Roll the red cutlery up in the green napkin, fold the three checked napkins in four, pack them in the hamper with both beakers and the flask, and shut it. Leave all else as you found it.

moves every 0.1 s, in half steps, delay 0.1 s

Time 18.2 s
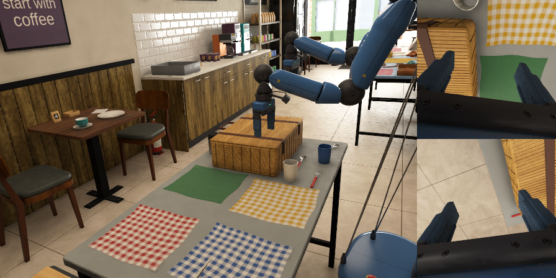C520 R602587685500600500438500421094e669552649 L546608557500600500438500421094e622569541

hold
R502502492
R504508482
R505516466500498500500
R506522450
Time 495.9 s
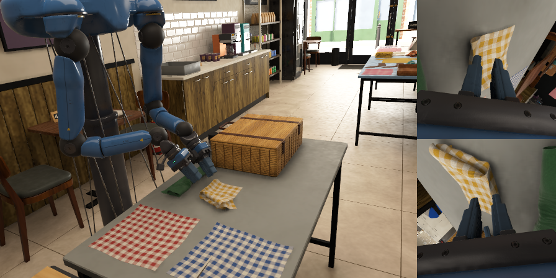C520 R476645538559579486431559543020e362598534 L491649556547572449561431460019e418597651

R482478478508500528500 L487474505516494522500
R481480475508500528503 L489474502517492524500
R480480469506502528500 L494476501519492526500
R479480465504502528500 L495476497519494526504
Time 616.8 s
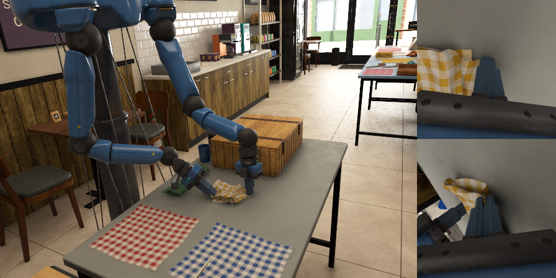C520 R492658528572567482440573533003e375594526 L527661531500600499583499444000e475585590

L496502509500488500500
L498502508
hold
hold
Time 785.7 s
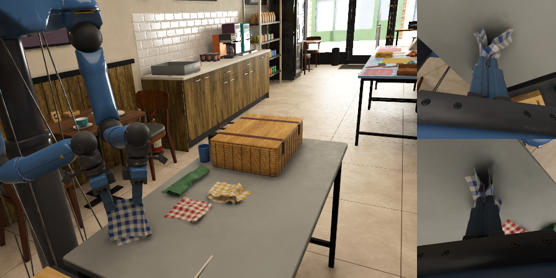C520 R410633474516599504462502593003e323596478 L429633482487599491538497407004e393593552

R481478514496476499500 L473478529496478499500
R488484510498484500500 L481486521498484500500
R495492505500492500500 L492494510500492500500
L498498502
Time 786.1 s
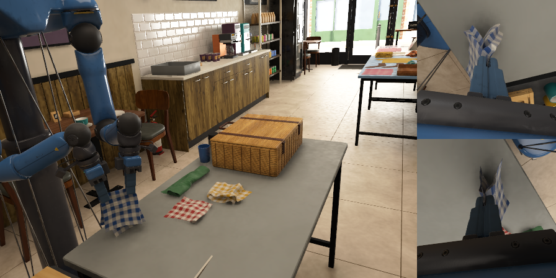C520 R405628478516599504447505585003e320596477 L423628488490598486553494416004e387595560

R500500500
hold
hold
hold
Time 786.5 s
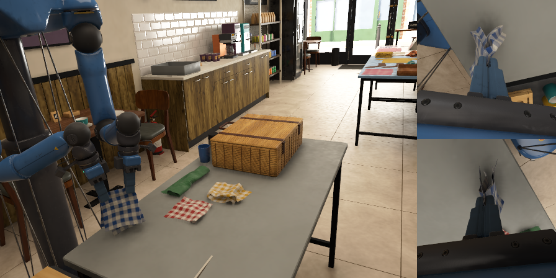C520 R405628478516599504446505584003e320596477 L423628488489598486554494416004e387595560

hold
hold
hold
hold
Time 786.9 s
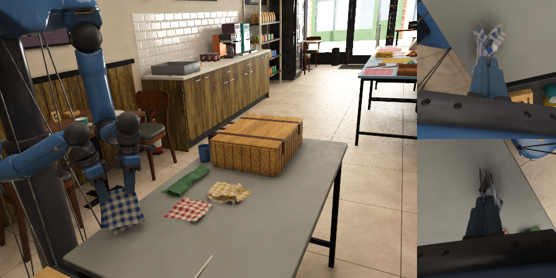C520 R405628478516599504446505584003e320596477 L423628489489598486554494416004e387595560

hold
hold
hold
hold
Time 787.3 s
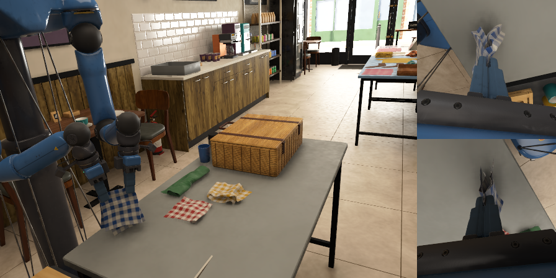C520 R405628478516599504446505584003e320596477 L423628488489598486554494416004e387595560

hold
hold
hold
hold
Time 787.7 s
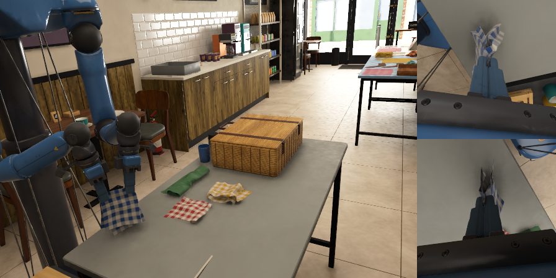C520 R405628478516599504446505584003e320596477 L423628488489598486554494416004e387595560

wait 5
R491500504500492500500 L488500508500492500500
R482500508500486500500 L476500517502486502500
R471498512502480502500 L462500525502480502500
R464498517503474503500 L453500531502474502500
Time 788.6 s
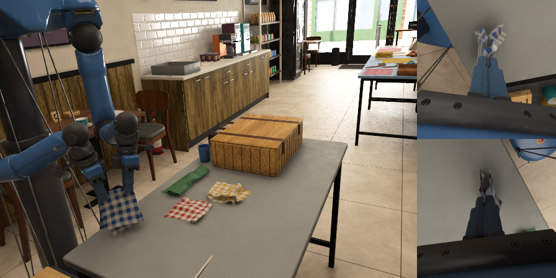C520 R403628479516599505442505581003e318596477 L420628490489598486558495419004e386595563

R461500518503472503500 L448500534503472503500
R461500518503472503500 L446500532503472503500
R461502518503472505500 L449502530503474505500
R463506519503474505500 L449506530503476505500
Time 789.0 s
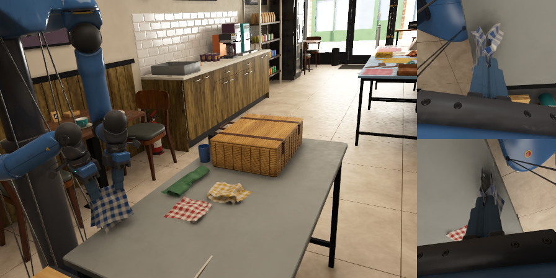C520 R395628482512599510426502568003e312595478 L409628497491599486574497433004e379596572

R465510519503478505500 L453510527505478505500
R468514518505482505500 L458514524505482507500
R470520514505486507500 L463520521505488507500
R475524513505490507500 L467526520503490507500
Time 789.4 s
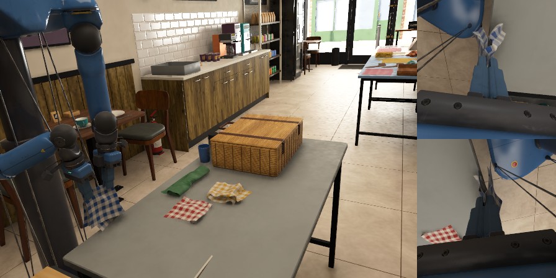C520 R387630487506599515416497554003e307594477 L399630503489599487584502446004e376595581

R481532510503494505500 L475532513503492507500
R488538508502496502500 L484538509503496505500
R493540503502498502500 L493540503501498504500
R498540500502498502500 L498540502
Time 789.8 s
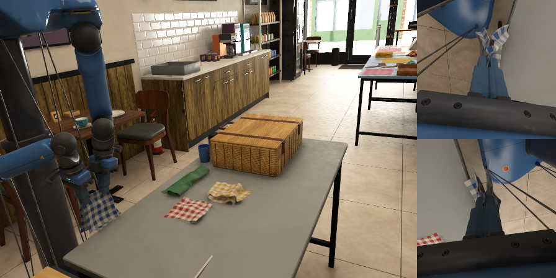C520 R383638489501599517413493549003e303593477 L393639506486598489587507451004e374595587

R500540500502500502500 L500540500502500502500
R500540500502500502500 L500540500
R500534500 L500534498502500502500
R500524500 L500524500
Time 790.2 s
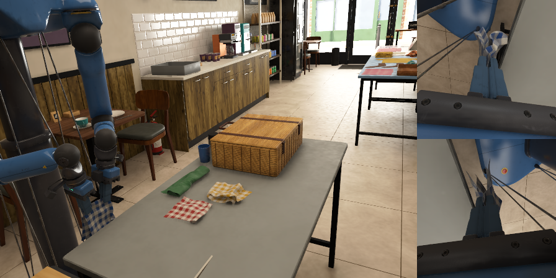C520 R383646489499598518413490549003e303593477 L393647506484598490587509451004e374595587

R500512500 L500512500
hold
hold
hold
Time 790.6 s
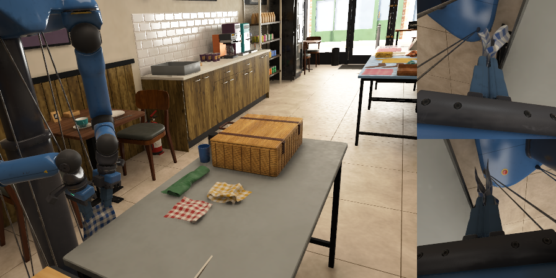C520 R383650489499598518413490549003e303593477 L393650506483598490587510452004e374595587

hold
hold
hold
hold
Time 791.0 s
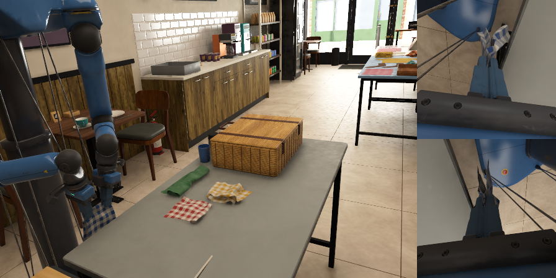C520 R383650489499598518413490549003e303593477 L393650506483598490587510451004e374595587

hold
hold
hold
hold
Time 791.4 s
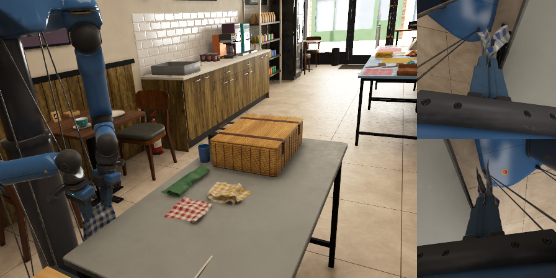C520 R383650489499598518413490549003e303593477 L393650506483598490587510451004e374595587

hold
hold
hold
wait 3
R509504496501500504500 L509504494502500502500
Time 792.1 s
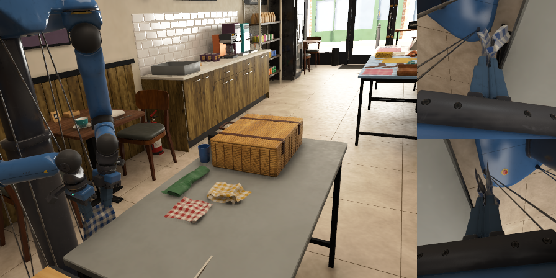C520 R383650489499598518413490549003e303593477 L393650506483598490587510451004e374595587

R519510490505500507500 L521510488503500505500
R528512485505500507500 L528512485505500507500
R530514484504500509500 L530514484504500509500
R530512482504500509500 L530512482504500509500
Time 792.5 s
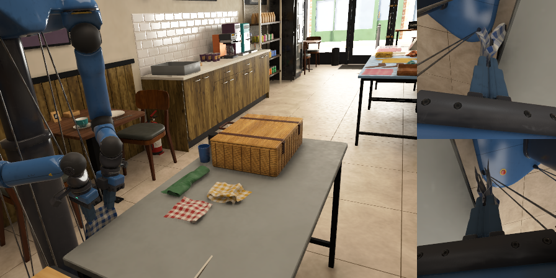C520 R386652487496598521414486548003e309594478 L396652504480598493586514452004e375595582

R530510482504500509500 L532508484504500509500
R532506482504500509500 L532506482504500509500
R534504483506500509500 L534504483506500509500
R536502483506500509500 L536504483506500509500
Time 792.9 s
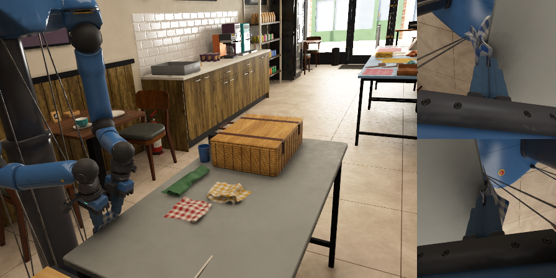C520 R393654483488596524415478548003e321596478 L404654501472596496585522452004e380596572

R536502483504500509500 L534504483506500509500
R534504483504500509500 L532502482507500508500
R532504482504500509500 L532502482505500507500
R530504484504500509500 L532504484504500509500
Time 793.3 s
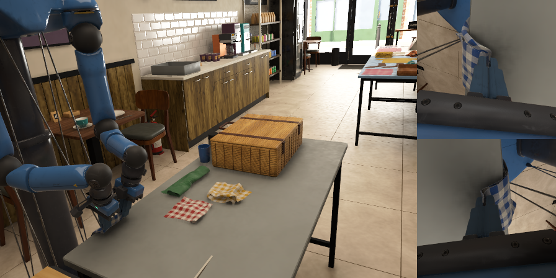C520 R401655479482594528417470547003e333596476 L411655497466594500583531453004e386595562

R530504486504500509500 L530506486504500509500
R530506486505500507500 L528506485505500507500
R528506485505500507500 L528506485505500507500
R525506487505500507500 L527506487505500507500
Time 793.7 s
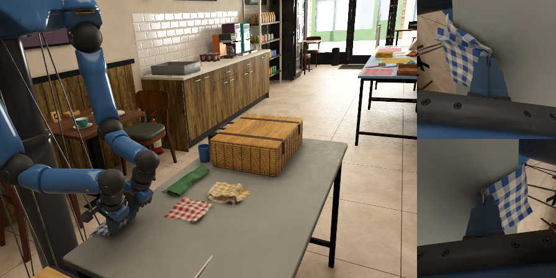C520 R408656476475592532419462545003e345594474 L418656493459591504581538455004e393593554

R525504487503500507500 L525506487503500505500
R525504489503500507500 L525504489503500505500
R523504488503500505500 L523504488503500505500
R523506488503500505500 L521504488503500505500
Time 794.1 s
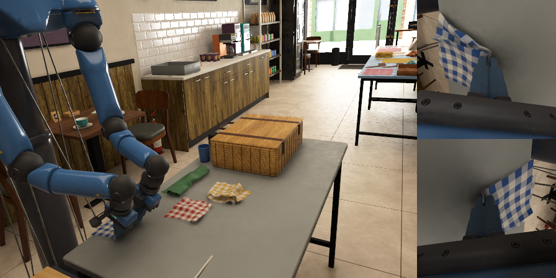C520 R414658473470589534422456544003e355592471 L424658490455589506579543456004e400590547

R521506490503500505500 L521504490503500505500
R521504490503500505500 L521506490503500505500
R521504490 L521506490
R518504492502500502500 L518504492502500502500
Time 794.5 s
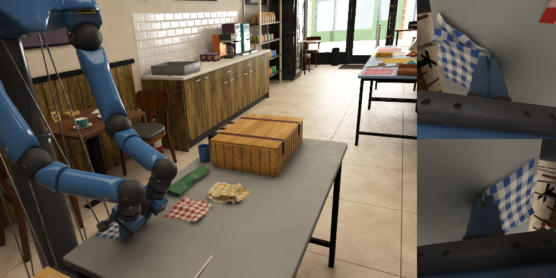C520 R418659470467587537423452543003e363588468 L428659488451587509577547457005e407587541

R516504493501500504500 L516504493501500504500
hold
L504502499
R500502500
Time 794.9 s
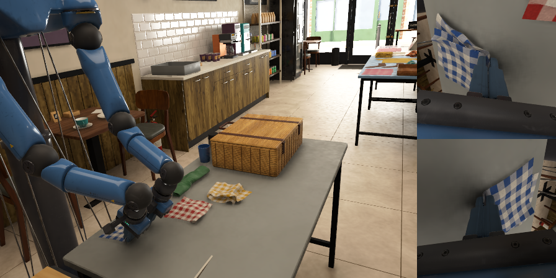C520 R422659469464586538425450542003e369585466 L432660486449585509575550457005e411583537

L500502500500500498500
R498500500500500500511 L498500500500500498509
R495498503 L495498503
R491496504500500498523 L492494507500500500521
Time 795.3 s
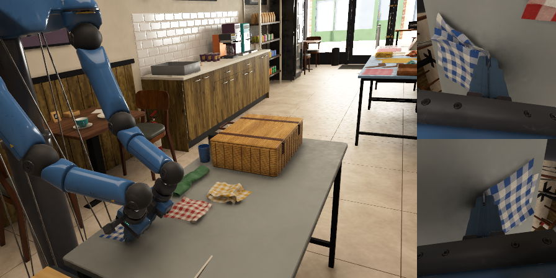C520 R422659469464585538425450542003e369585466 L432659486449586509576550457005e411583537

R489492506 L489492506
R491490506 L489490506
R500490502 L500486500498500498500
R507488495498500498500 L512482492
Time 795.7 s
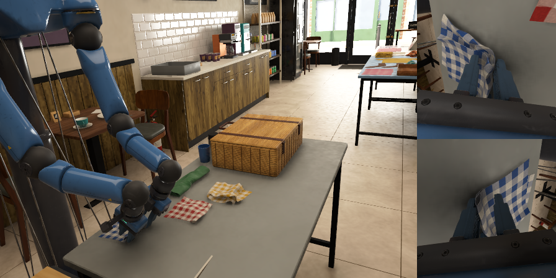C520 R420658470465586538424450542026e365587467 L430658488449586509576550457026e409585539

R514484493 L519480490499500496500
R516482491497500497500 L523476488497500493500
R516480491497500495500 L526470491496500491500
R516478491497500493503 L529464498494500489506
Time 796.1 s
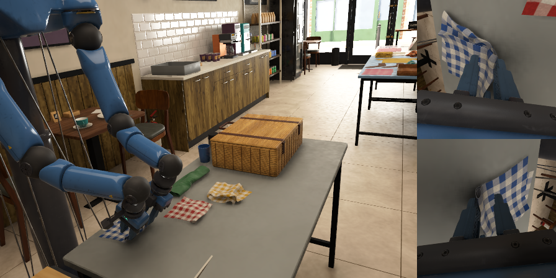C520 R423654468467587536423453543026e366587467 L434653485452588508577546457026e409585539

R516474491495500493500 L532458511494500482500
R516468493492498490506 L534454522492502478510
R513462497488498487500 L535452530493502476500
R506458499485500485504 L538452535493502474506
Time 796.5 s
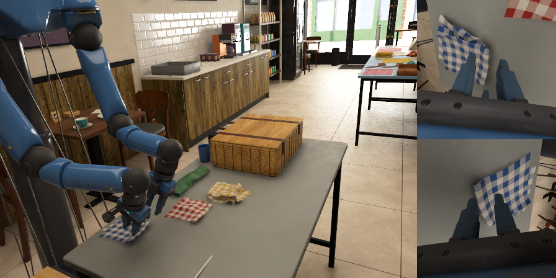C520 R427648466473591532420461545032e365588468 L442643488466594503583531454036e406588545

R503456503485498483500 L547456541493502474500
R501456504486498481505 L554462546495502476504
R504460509484498480500 L563472552496500479500
R507464514483500482507 L570484558496500481505
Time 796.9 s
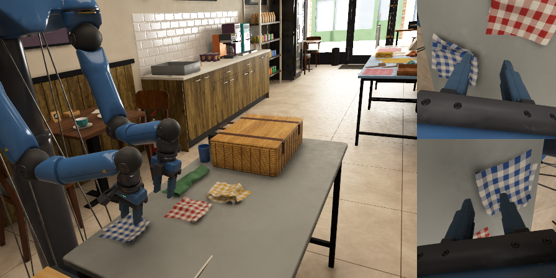C520 R427639467484596522415476547041e359590471 L451634496483598499586514452046e403590550

R509466524483500484500 L575490561497500483500
R512468531483498484506 L577492561499500485505
R515474536483498486500 L575492559499500485500
R514480540484500486504 L572492558499500485503
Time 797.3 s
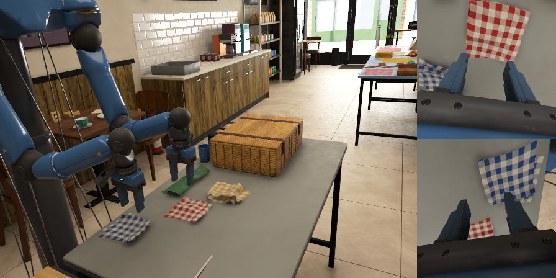C520 R429631472498600508413494549054e354592475 L468632509496600496588502452056e405591555

R511486535488500489500 L563494550499500487500
R508488528490500492500 L552494542498500489500
R506490520493500494500 L537496530500500492500
R505494513495500495500 L524498519501500494500
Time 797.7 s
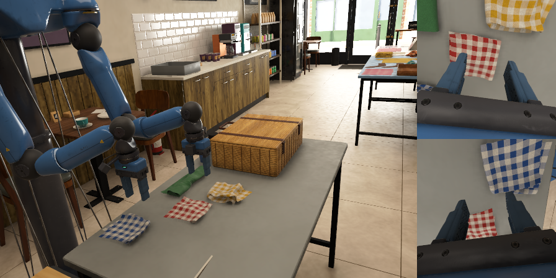C520 R432628479506600498413506549058e352593478 L482630520505600494587493452059e409590557

L512498509
R500500500500500500503
hold
R500498500
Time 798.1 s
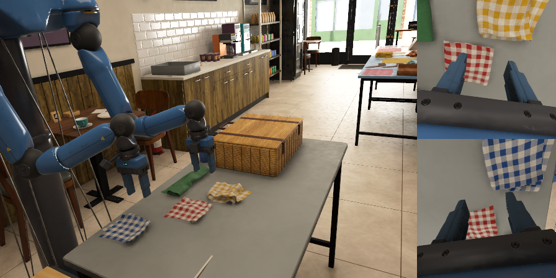C520 R433627481508600496413509549058e352593479 L485630523507600495587491452059e410590558

hold
hold
hold
hold
R498500500 L498500500
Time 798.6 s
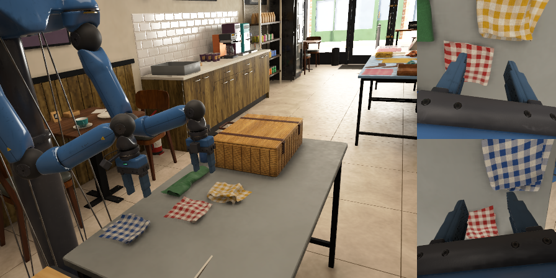C520 R433627481508600496413509549061e352593479 L485630523507600495587491452059e410590558

R497500497 L497500497 B500501500
R495500495 L495500495 B500503500
R493500494 L493500494 B501505500
R493500494 L491500494 B502506500
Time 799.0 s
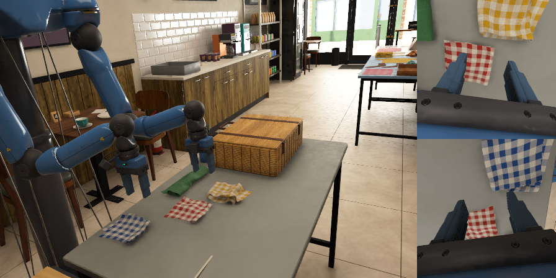C520 R432627481508600496413509549061e352593479 L485630523507600495587491452059e410590558

R491500492 L491500492 B502507500
R488500487 L490500488 B502508500
R485500485 L487500485 B502509500
R483500484 L483498484 B503510500
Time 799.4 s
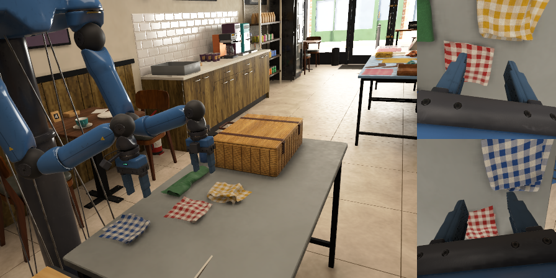C520 R433627481508600496413509549061e352593481 L485630523507600495587491452059e411590560

R483500484 L481498484 B503511500
R483500482 L481500482 B504512500
R481500482 L481500482 B504513500
R480500479 L482500480 B504514500
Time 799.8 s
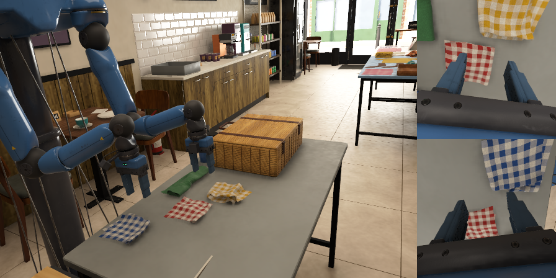C520 R432627481508600496413509549061e352594483 L484630523507600495587491452059e412591563

R478498479 L480500479 B504515500
R478498479 L476500477 B504515500
R478500479 L476500477 B504515500
R476500477 L476500477 B504516500
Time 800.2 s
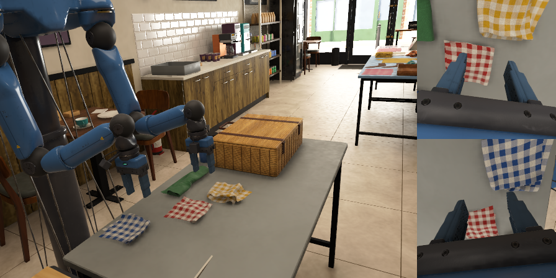C520 R433627481508600496413509549061e353595488 L485630523507600495587491452059e415591567

R476498477 L476498477 B505516500
R476500477 L478498477 B505516500
R478500477 L480500479 B504515501
R478500477 L478500477 B504515501
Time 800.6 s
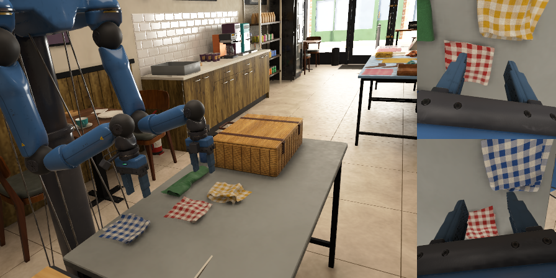C520 R433627481508600496413509549061e353596492 L485630523507600495587491452059e418592571

R478500479 L476498479 B504515500
R478500479 L478498479 B504515499
R479500481 L480500479 B504514500
R481500482 L481500482 B504513500
